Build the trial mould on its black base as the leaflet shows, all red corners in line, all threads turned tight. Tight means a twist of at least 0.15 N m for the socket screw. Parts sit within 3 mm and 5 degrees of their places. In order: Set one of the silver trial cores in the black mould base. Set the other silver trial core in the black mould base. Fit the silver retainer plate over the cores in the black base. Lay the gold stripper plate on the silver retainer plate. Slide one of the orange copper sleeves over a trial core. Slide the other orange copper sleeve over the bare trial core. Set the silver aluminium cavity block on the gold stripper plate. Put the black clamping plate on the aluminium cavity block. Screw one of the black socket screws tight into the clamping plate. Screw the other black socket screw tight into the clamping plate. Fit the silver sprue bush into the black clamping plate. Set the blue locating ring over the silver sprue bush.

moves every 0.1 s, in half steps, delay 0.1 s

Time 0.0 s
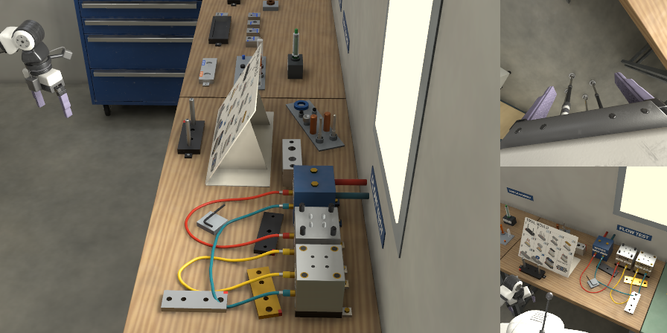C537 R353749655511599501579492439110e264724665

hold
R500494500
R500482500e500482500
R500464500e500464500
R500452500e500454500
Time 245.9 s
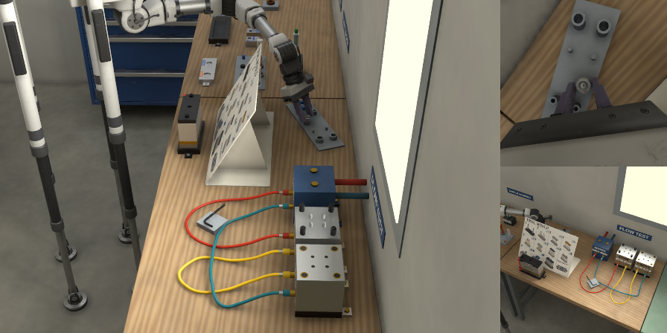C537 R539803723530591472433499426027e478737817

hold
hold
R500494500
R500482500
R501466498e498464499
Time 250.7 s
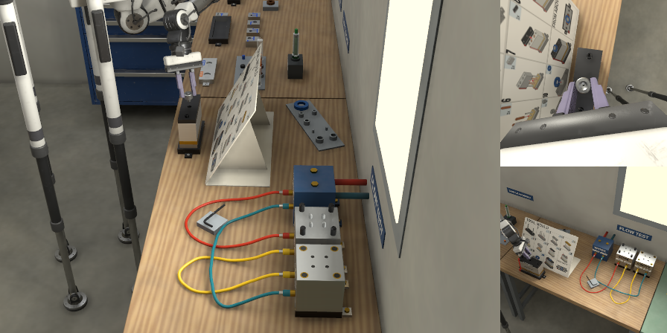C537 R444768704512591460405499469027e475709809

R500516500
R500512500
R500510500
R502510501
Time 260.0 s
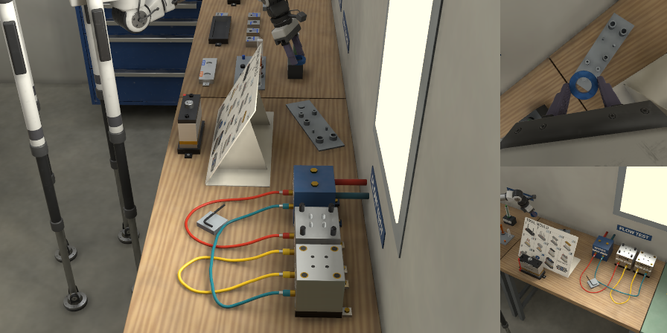C537 R532758749537591481455500411050e467722838

R438400472499508502500
R421416465500510500500
R407438458500510500500e492466489
R395462454500508500500e496474486
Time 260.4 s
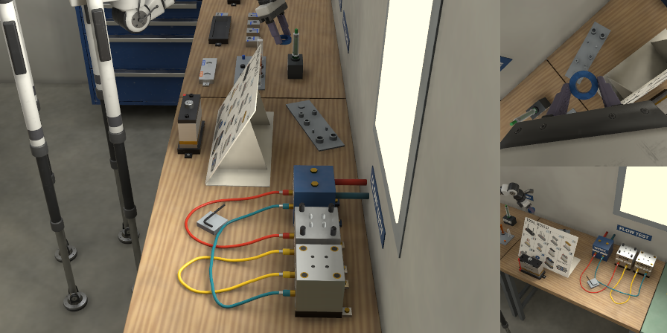C537 R518738743536591479449500414050e465710836

R389484449499508502500
R389500444499510502500
R392520443500510500500
R395538445500510500500
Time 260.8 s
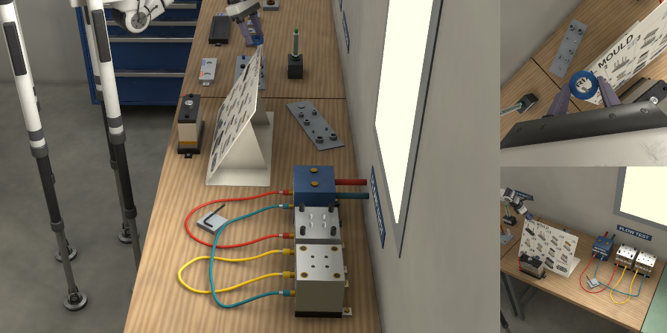C537 R495735732534591476444500417050e465705833

R399550447499508502500
R401556448499508502500e521498452
R402558446500508500500e537522438
R404560447500508500500e542532425
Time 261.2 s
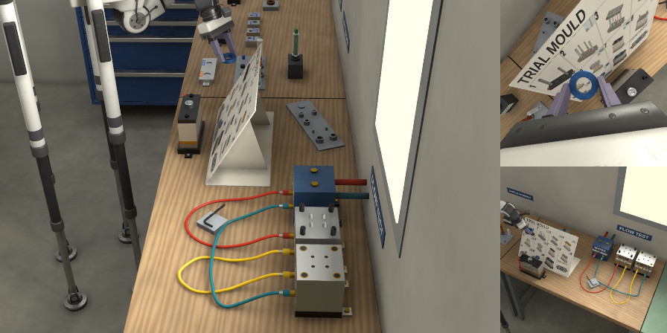C537 R473746720533591474439500421050e468703825

R406562451499508502500e532518422
R411560454500508500500e521502421
R422552459500506500500
R438544467500504500500
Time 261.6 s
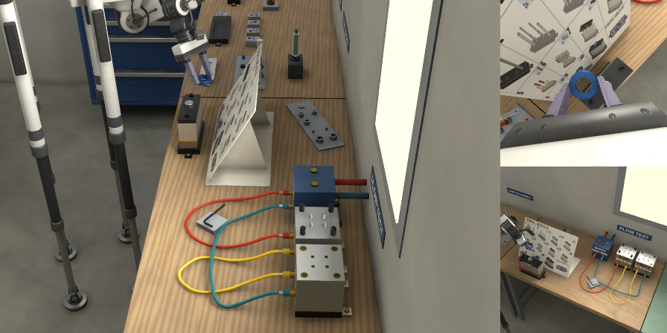C537 R454759710532591473435500424050e475706809

R456534477
R470524484499502502500
R482516491499502502500
R491510495
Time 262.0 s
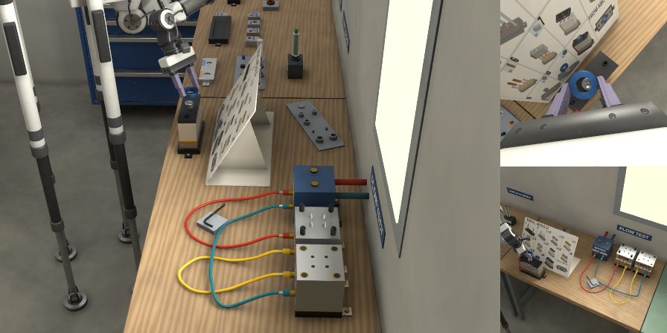C537 R445765705531591472434500425050e476706797

R496506498
hold
hold
hold
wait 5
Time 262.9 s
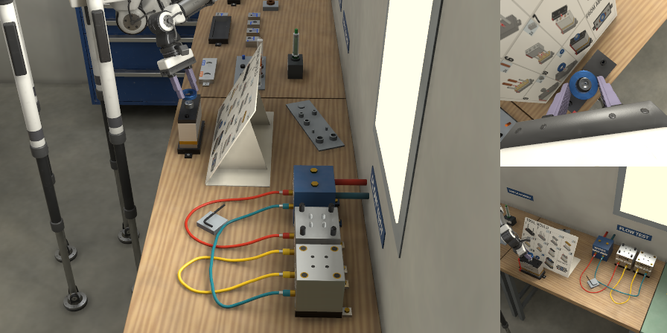C537 R445766705531591472433500425050e476706796

hold
R500508500
R497516501
R497520501
R500520500
R500516500
